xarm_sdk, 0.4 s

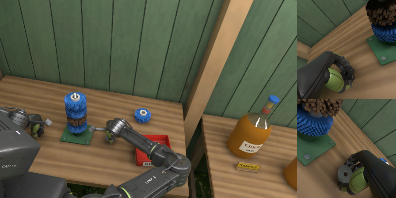R 530 -154 775, 1 1 -100, 95 30 1, 47, tips 16 15 125, 21 77 126, 4 77 125, -12 69 122, -28 71 109. L 453 166 805, 0 0 -100, -98 -22 0, 24, tips 14 -27 124, 27 -66 126, 4 -66 125, -10 -43 56, -22 -42 51. Base. Camera -165 -291 1674, 75 -1 -66, 12 -98 15
right.set_servo_cartesian([529.8, -154.1, 774.6, 179.5, -0.5, 107.5])
right.set_gripper_position(414)
right.move_thumb(15.5, 14.9, 124.5)
right.move_index(21.0, 76.7, 125.8)
right.move_middle(3.7, 76.6, 125.5)
right.move_ring(-12.4, 68.7, 121.8)
right.move_little(-27.6, 71.0, 109.2)
left.set_servo_cartesian([453.0, 166.4, 805.2, 179.9, 0.1, -77.3])
left.set_gripper_position(216)
left.move_thumb(14.2, -26.6, 124.2)
left.move_index(26.6, -66.4, 125.8)
left.move_middle(4.1, -65.6, 125.3)
left.move_ring(-10.3, -43.0, 55.5)
left.move_little(-22.0, -42.1, 50.6)
base.move(0.0, 0.0, 0.0)

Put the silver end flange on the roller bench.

right.set_servo_cartesian([529.1, -154.0, 771.6, 179.5, -0.6, 107.3])
right.set_gripper_position(646)
right.move_thumb(15.3, -2.4, 123.5)
right.move_index(21.1, 94.5, 125.1)
right.move_middle(3.6, 94.0, 125.1)
right.move_ring(-12.4, 90.9, 121.8)
right.move_little(-28.1, 91.2, 107.7)
left.set_servo_cartesian([453.2, 166.2, 805.4, 179.9, 0.2, -77.3])
left.set_gripper_position(87)
left.move_thumb(14.4, -48.7, 117.2)
left.move_index(22.3, -53.6, 121.9)
left.move_middle(5.4, -49.8, 118.4)
left.move_ring(-10.5, -43.3, 55.3)
left.move_little(-21.2, -41.2, 51.2)
base.move(-0.1, 0.0, 0.0)
